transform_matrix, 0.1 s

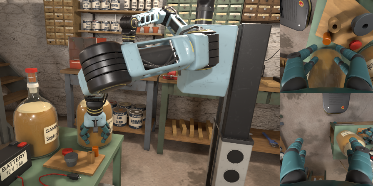R 379 -161 329, 0 0 -100, 0 100 0, 112, tips 19 -66 131, 19 66 131, -19 66 131, -19 -66 131. L 433 124 83, 12 -25 -96, 91 42 0, 44, tips 19 30 131, 19 -30 131, -19 -30 131, -19 30 131. Base. Camera 123 810 487, 18 -95 -27, -98 -20 4
right matrix: -1.000 0.000 -0.002 0.379 0.000 1.000 0.000 -0.161 0.002 0.000 -1.000 0.329; gripper: 0.112; thumb: 0.019 -0.066 0.131; index: 0.019 0.066 0.131; middle: -0.019 0.066 0.131; ring: -0.019 -0.066 0.131
left matrix: -0.402 0.908 0.115 0.433 0.873 0.418 -0.250 0.124 -0.275 0.000 -0.961 0.083; gripper: 0.044; thumb: 0.019 0.030 0.131; index: 0.019 -0.030 0.131; middle: -0.019 -0.030 0.131; ring: -0.019 0.030 0.131
base: 0.000 0.000 0.000

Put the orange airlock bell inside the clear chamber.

right matrix: -1.000 0.000 -0.002 0.379 0.000 1.000 0.001 -0.160 0.002 0.001 -1.000 0.329
left matrix: -0.402 0.908 0.115 0.433 0.873 0.418 -0.250 0.125 -0.275 0.000 -0.961 0.066; gripper: 0.035; thumb: 0.019 0.026 0.131; index: 0.019 -0.026 0.131; middle: -0.019 -0.026 0.131; ring: -0.019 0.026 0.131
